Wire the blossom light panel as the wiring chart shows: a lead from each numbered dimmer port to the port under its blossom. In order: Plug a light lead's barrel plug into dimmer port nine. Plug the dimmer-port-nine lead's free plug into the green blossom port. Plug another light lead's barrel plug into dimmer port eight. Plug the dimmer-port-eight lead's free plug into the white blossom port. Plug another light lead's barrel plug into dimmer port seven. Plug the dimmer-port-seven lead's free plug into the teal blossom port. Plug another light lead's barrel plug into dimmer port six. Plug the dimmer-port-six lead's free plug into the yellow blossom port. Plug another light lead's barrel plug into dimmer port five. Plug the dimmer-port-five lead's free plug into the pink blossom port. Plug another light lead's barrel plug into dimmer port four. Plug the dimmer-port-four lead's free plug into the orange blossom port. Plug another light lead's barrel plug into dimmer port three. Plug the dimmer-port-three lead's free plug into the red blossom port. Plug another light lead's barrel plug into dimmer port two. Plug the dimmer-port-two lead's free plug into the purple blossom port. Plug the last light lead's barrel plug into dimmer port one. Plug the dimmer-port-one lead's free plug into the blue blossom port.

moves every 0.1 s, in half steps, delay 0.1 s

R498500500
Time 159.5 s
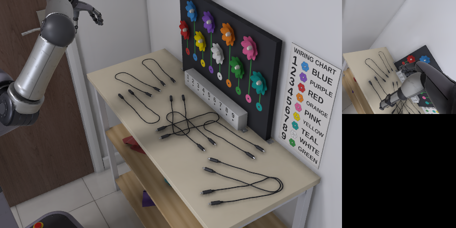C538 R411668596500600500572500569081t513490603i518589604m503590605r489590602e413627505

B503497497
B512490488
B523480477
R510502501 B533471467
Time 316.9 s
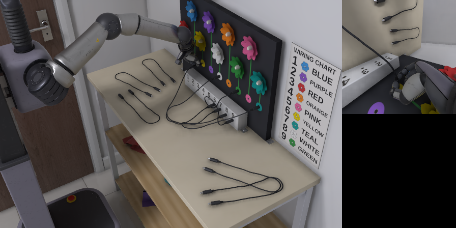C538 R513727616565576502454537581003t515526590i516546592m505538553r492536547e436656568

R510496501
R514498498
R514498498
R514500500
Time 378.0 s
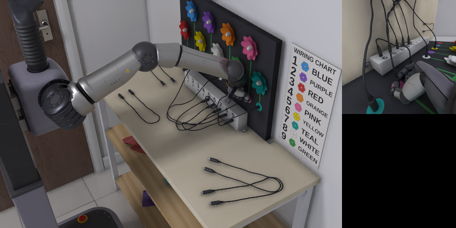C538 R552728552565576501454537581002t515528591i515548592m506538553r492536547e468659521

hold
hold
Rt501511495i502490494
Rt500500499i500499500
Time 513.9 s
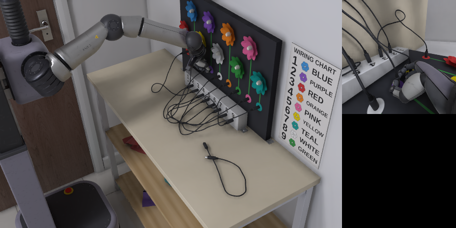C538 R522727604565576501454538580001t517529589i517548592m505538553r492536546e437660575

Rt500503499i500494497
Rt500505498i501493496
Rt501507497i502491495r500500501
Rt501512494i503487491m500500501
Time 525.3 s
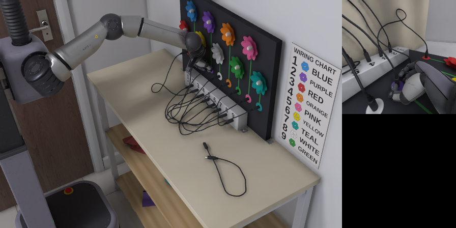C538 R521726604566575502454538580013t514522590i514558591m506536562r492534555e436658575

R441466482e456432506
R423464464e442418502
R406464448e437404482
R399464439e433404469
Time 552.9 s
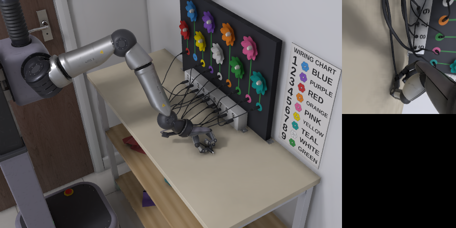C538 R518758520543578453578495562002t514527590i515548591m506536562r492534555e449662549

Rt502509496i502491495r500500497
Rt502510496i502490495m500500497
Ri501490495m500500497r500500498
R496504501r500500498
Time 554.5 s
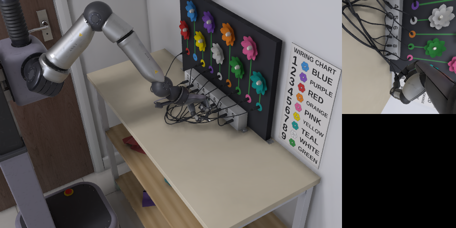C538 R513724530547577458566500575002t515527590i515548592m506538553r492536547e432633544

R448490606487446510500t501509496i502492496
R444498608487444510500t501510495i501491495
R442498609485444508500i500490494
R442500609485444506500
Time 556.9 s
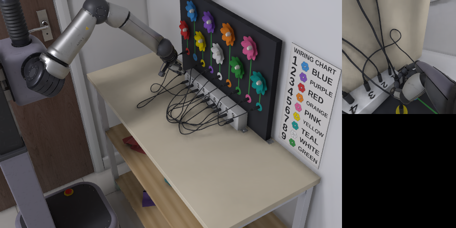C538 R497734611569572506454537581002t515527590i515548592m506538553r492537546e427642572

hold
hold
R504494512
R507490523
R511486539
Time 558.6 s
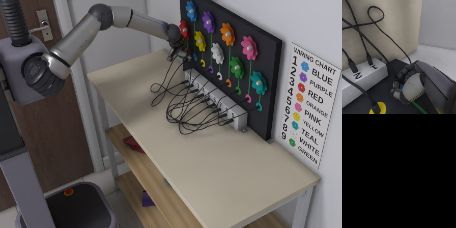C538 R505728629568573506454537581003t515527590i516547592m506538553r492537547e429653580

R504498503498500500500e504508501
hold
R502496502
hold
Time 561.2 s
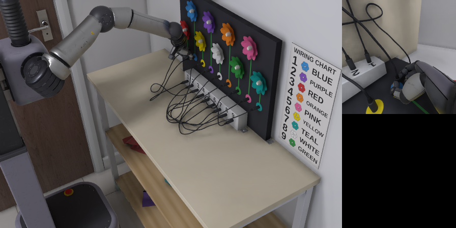C538 R506727630568573505453537580002t515528591i515548592m506538553r492537547e430655580

R516500502
R517500504
R517498506
R517496506
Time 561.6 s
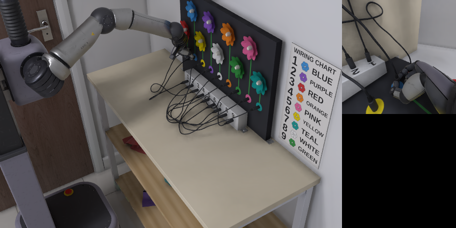C538 R507727630568573505453537580002t516528590i515548592m506538553r492537547e430657580

R517496506
R515494504
hold
R516494502
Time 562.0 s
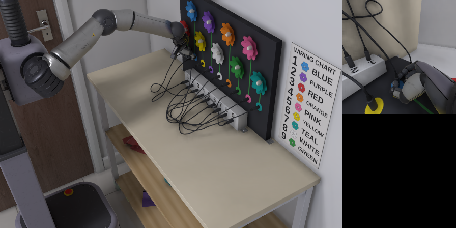C538 R508728631568574505453537580002t517528590i515548592m506538553r492537547e431658580

hold
R516496500
hold
R514496502
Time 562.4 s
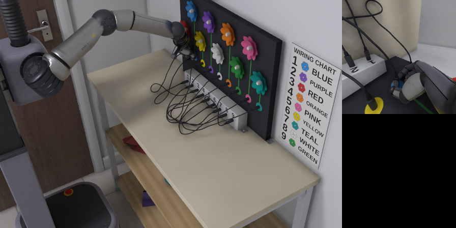C538 R508728631568574505453537580002t517528590i515548592m506538553r492537547e431658580

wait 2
R506496503
R500498502
R496498501
R494498499
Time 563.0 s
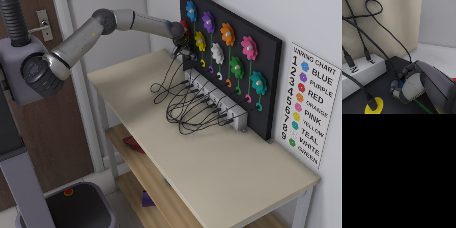C538 R508728631568573505454538580002t517528591i515548592m506538553r492537547e430657580

hold
Rt500518489i504482487
Rt500513493i503486491m500501499r500500499
Rt499509495i502490494
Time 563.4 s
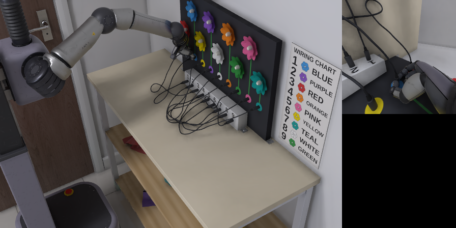C538 R508728631568573505454537580002t516528591i515548592m506538552r492537546e430656580

hold
Rt500509495
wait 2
Rt500505498i501495497
Rt500500501i500499500
Rt500498500i500502500
Rt500497500i500503500
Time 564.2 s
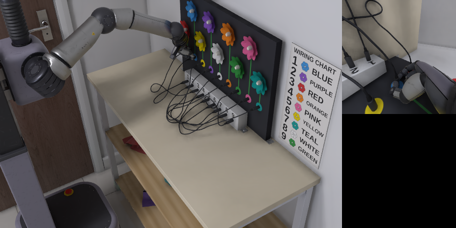C538 R508727631568573505454537580004t516527591i515549593m506538552r492537546e430656580

Rt500496499i500504499
Rt499493500i499509499m500499502r500499502
Rt498487500i498516499m500499505r500498505
Rt498487502i498517500r500498506
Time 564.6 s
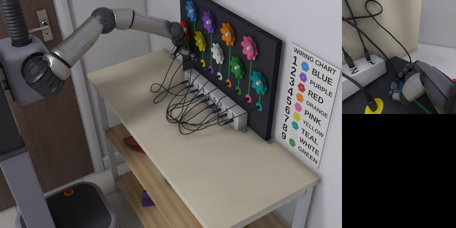C538 R508728631568573505454538580017t515519591i514559592m506538554r492535548e430656580

Rt498491500m500500505r500498505
Rt499495500i499507500m500500505r500499504
Rt499498499i499504499r500500503
Ri499503499m500499503
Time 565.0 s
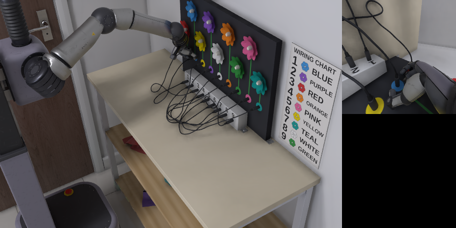C538 R508728630568573505454537580031t513509591i513570592m506537560r492534554e430656580

hold
hold
R494494503
R495490505
R486482504
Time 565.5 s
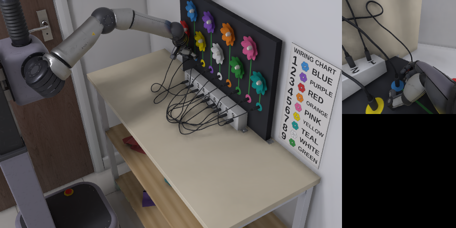C538 R508727630568573505454537580032t513509591i513571591m506536562r492534555e430656580

R478474501e487468490
R461466493i500501500e478448485
R445464481e469430476
R429458465i500499500e458414461
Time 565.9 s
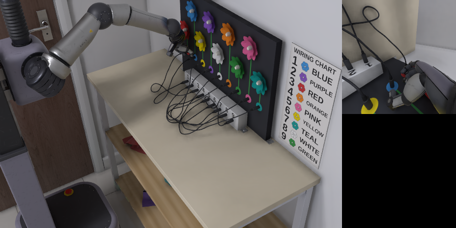C538 R502722630568573505454537580032t513509591i513571591m506536562r492534555e426648578

R416450447e449402448
R404446434503502506500e445400433
R393450425508504515500
R387462426516504526500
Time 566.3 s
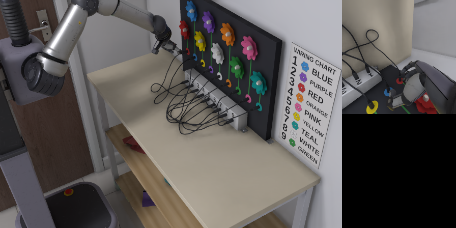C538 R487714619567574506454535582032t513509591i513571591m506536562r492534555e417631567

R390474432519504534500
R399484439521504538500
R408488448519504536500e487468417
R421490456516504532500e490478427
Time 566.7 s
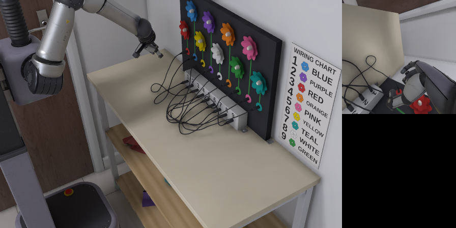C538 R468711608551585514451515586032t513509591i513571591m506536562r492534555e413622551

R435492464514502528500
R450494472511500523500
R463496479508500517500
R476498487
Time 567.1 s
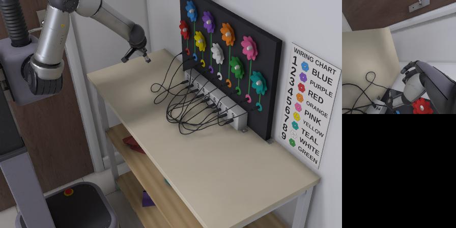C538 R458710603539590520450502587032t513509591i513571591m506536562r492534555e411619542

hold
R494500499500500502500
hold
hold
hold
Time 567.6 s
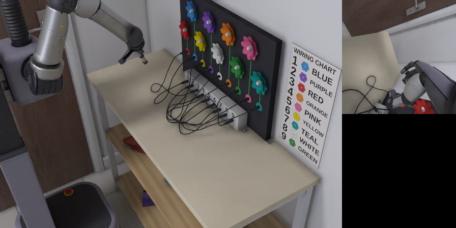C538 R457710602537591521450500587032t513509591i513571591m506536562r492534555e411619541

R507498509496500503500t501508499i501491500
R515498520490500503500t501512499i501487500
R523500537484500504500t501511500
R525502553476500501500t500503499i500497499
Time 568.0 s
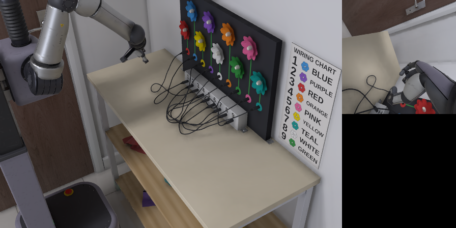C538 R459710604535592517450503587016t514519590i514559591m506536562r492534555e411620547

R526502573469502494500t500496500i500498500
R526502589464500485500t500497500e471536619
R538502602467500476500t500501501e489544600
R554502604476496469500t500504500e514550577
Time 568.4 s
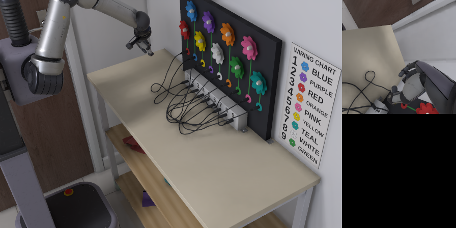C538 R464710618541591498451523584017t514518591i514558591m506536562r492534555e407626567

R582502598489492465500t500503500i500498500e539554553
R599502590503490463500t501508497i502491497m500500499r500500499e554558541
R599510574510488466500t501501500i500500501m499500501r500500501e559558531
R582522558510490470500i499503501r500500501e552554523
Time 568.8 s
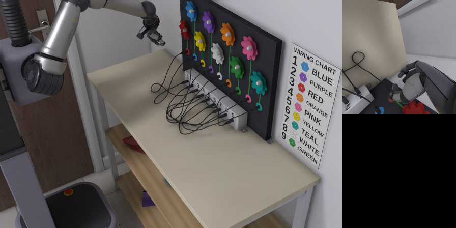C538 R480711634559581498453536581008t514524589i515552590m505536562r492534555e415636576

R555538537507492479500m500500501
R533550522
R513548508
R504540501
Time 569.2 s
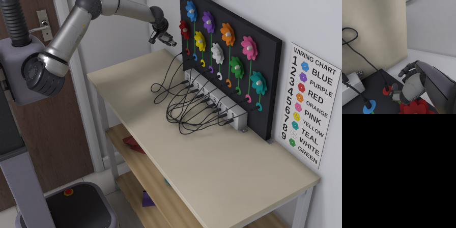C538 R488718640565576503454537580013t515521590i514557592m505536563r492534556e421643579

R500522498
R498510498
hold
hold
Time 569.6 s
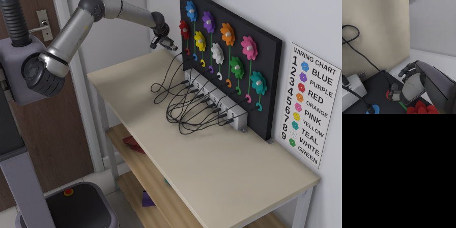C538 R488722639566575503454537581013t515521590i514557592m505536563r492534556e422644579

hold
R511502505
R523504509
R536510515
R543512520
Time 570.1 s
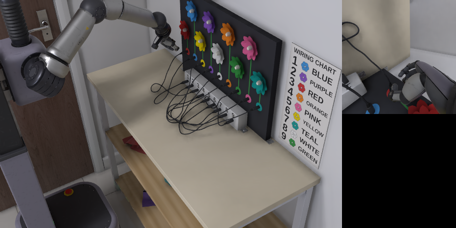C538 R492722641566575503454537580013t515521590i514557592m505536563r492534556e424648580

R543520517
R536526511
R525524503
R514516498
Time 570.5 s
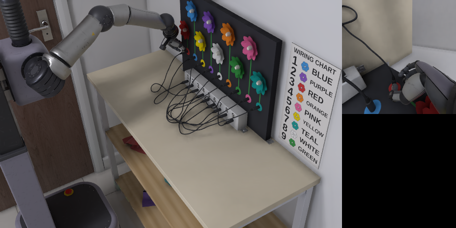C538 R499727643565576503454537580013t515521590i514557592m505536563r492534556e429657582

hold
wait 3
R498498500
R498500500t500502499i501498499
R500500502t500507498i501493497m500500498r500500498
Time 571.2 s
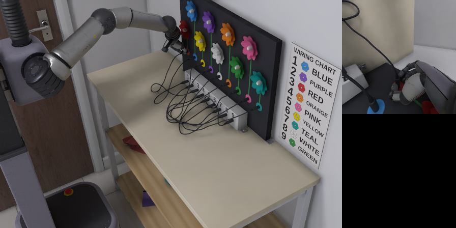C538 R499728643566575503454537580012t515522590i514557592m505536563r492534556e429658582

R500502502t500502499i500498499m500500499r500500499
R500502502t501507498i501494498m500500498r500500498
R500502500t500499501i500500501m500500501r500500501
Rt500504499i501495499m500500499r500500499
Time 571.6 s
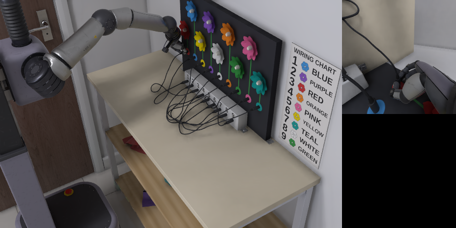C538 R500728643566575503454537580004t515527589i515551590m506536561r492534554e430659582

Rt499497502i499503502m500500501r500500501
hold
Rt500496502
Rt500498500
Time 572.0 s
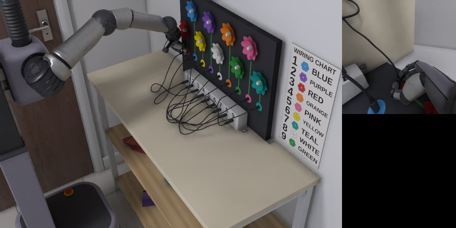C538 R500729643566575503454537580009t514524591i515554592m506536562r492534555e430659582

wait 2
R498496500t500505500i500495500
R498494500
Ri500495500
Ri501495500
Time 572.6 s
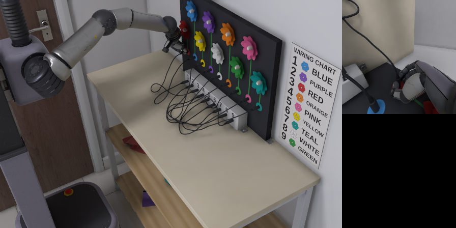C538 R500728643566575503454537580003t514527591i515550592m506536562r492534555e430659582

Rt500499499i500498499
Rt500503497i501495496m500500499r500500499
Rt501508495i502492494m500500497r500500497
Ri502492495
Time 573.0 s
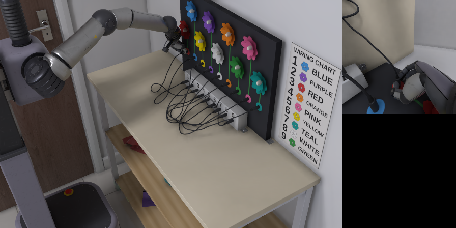C538 R500728643566575503454537580002t514528590i516548591m506536561r492534554e430659582

R496498499t501510496i501491496m500500497
Ri501491496m500500497r500500498
Rr500500498
Rt501506497i501493497m500500497r500500498
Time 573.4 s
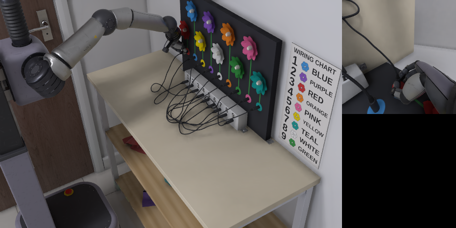C538 R500728643566575503454537580001t514528590i515548591m506536557r492534551e430658582

Rt501504498i501496498r500500498
Rt501504499m500500498r500500498
Rm500501498r500500498
Rr500501498
R496498499
Rt501505498m500501499
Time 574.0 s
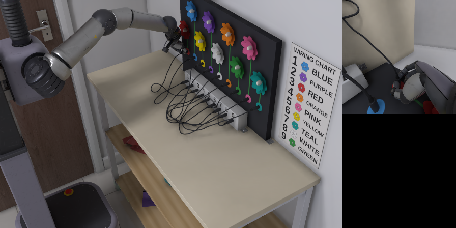C538 R500728643566575503454537580002t514528590i516548592m506537553r492535548e429658582

Rt502506497i501494497r500501499
Rt502507497
Rt502508497i501493497
Rt501509496i501492496
Rt502510496i502491495
Rt502515492i503486491m500500501r500500501
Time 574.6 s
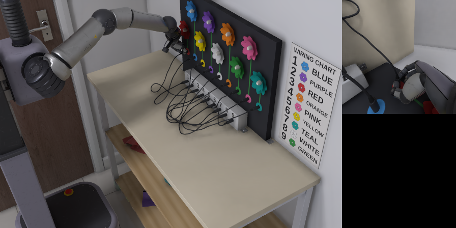C538 R500728643566575503454537580002t514528590i515548592m506538553r492536547e429658582

Rt503519489i503482487
R496498501t503519488
R498496502t504520488i504481487m500500499
R502494502t503518489i503483488r500500499
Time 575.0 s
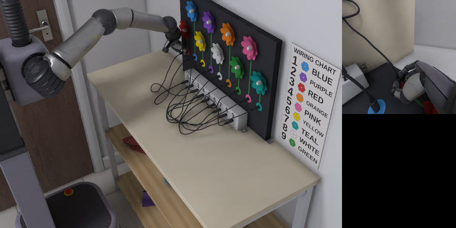C538 R500728643566575503454537580001t514529590i516547592m506538553r492536548e430658582

R504494499t503514493i503487492
R506494499t502509496i502491495r499501499
R508496499t502511494i502489493
R510498499t502513493i502487491
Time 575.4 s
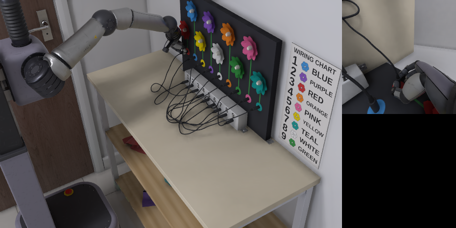C538 R500728643565576503454537580001t515529590i517547592m506538552r491537546e430659582

R508502501t502515492i501485490
R508500503t502517491i502484489
R510496503t502518490i503482488
R512494502t503519489i504482487
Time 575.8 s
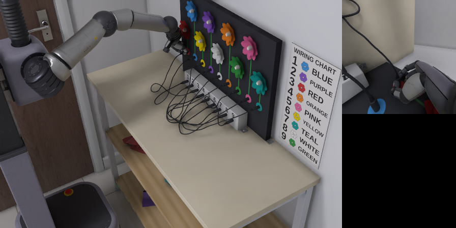C538 R501729643565576503453537580001t515529590i516547592m506538552r491537546e430660582

R515492504
hold
R514492502
hold
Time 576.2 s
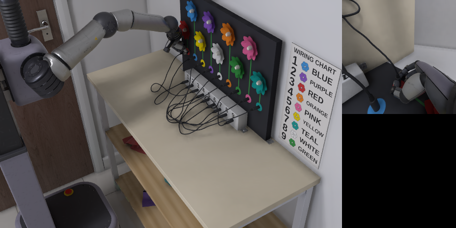C538 R501728643565576503453537580000t516530589i516547592m506538552r491537546e431661582

R514494500
Rt501518491i504481486
R512494502
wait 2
R504494503
R496496503
R494496501
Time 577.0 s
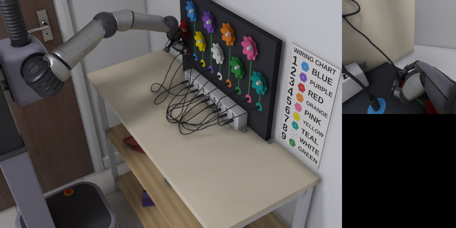C538 R501728643565576503453537580000t516530589i516547592m506538552r491537546e430660582

R492496499
hold
hold
Rt502515493i503485489
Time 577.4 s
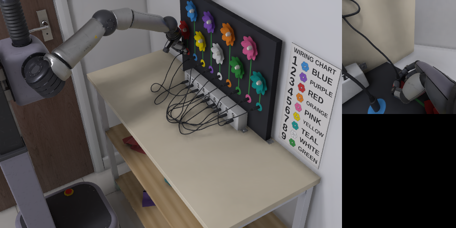C538 R500728643566575503454537580001t515529590i516547592m506538552r491537546e430659582

Rt502511495i503488492
Ri502488492
Rt502508497i502490494
R496496501
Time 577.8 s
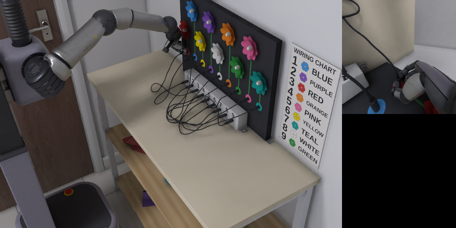C538 R500728643566575503454537581001t515529590i517547592m506538552r491537546e430659582

Ri501490493
Rt501511495i500488492
Rt501509496i500489493
Rt500503499i501496498
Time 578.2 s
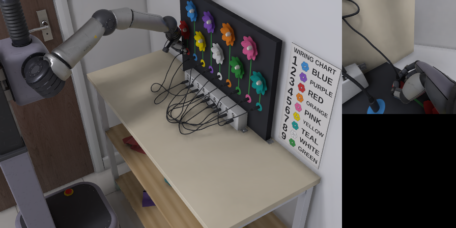C538 R500728643566575503454537580001t515528591i516547592m506538552r491537546e429659582

Rt501499500i502500500
Rt500498500i501502500
Rt500497500i501503500
Rt500496500i501504499
